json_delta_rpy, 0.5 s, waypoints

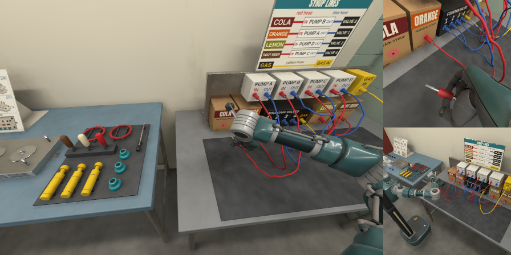R 529 -257 95, 21 22 -95, 30 -94 -16, 4, tips 18 33 106, 18 59 108, 7 45 63, -10 42 56, -22 42 51. Base. Head -6 41. Camera 136 -12 565, 75 -8 -66, -10 -99 0

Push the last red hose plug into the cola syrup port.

{"arm": {"position": {"x": 102.0, "y": 2.5, "z": -57.3}, "rotation": {"roll": 0.6, "pitch": 1.4, "yaw": -16.9}, "grip": 0.00, "thumb": {"thumb_x": 2.9, "thumb_y": 21.6, "thumb_z": -13.3}, "index": {"index_x": 4.8, "index_y": -22.1, "index_z": -16.1}, "middle": {"middle_x": 0.0, "middle_y": 0.1, "middle_z": 0.0}, "ring": {"ring_x": -0.5, "ring_y": -0.5, "ring_z": 0.6}, "little": {"little_x": 0.4, "little_y": 0.0, "little_z": -0.1}}, "base": {"forward": -0.1, "left": 0.1, "turn_left": 0.0}, "head": {"pan": 0.0, "tilt": 0.1}}
